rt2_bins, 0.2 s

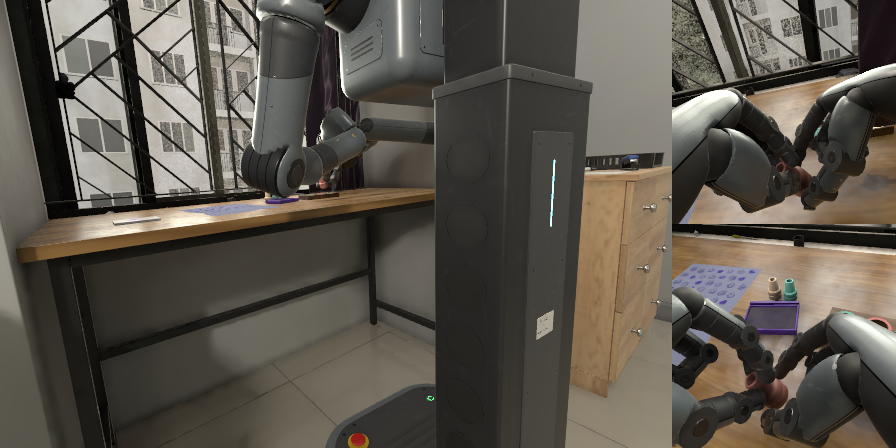R 536 -64 818, -28 58 -76, 96 24 -17, 17, tips 17 24 124, 26 70 125, 6 44 75, -13 40 67. L 523 -46 845, 38 -34 -86, -90 -35 -26, 6, tips 16 -36 123, 24 -56 124, 6 -61 124, -14 -43 56. Base. Camera -379 471 854, 84 -52 -16, -53 -84 -5

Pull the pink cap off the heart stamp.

0 127 128 127 128 128 128 223 128 130 128 128 126 128 128 128 128 128 128 128 128 128 128 128 128 128 255 128 128 128 128 128 128 128 128 128 128 128 128 128 128 128
